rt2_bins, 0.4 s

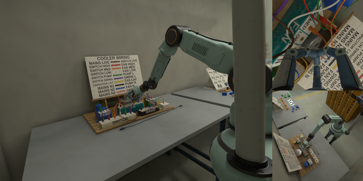R 747 41 942, 81 30 -50, 47 18 87, 1, tips 0 -8 129, 8 1 134, -8 2 134. Base. Camera -175 567 1227, 82 -53 -22, -55 -83 -6

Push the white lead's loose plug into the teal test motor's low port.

0 128 128 120 128 128 128 250 128 128 128 128 128 128 128 128 128 128 128 128
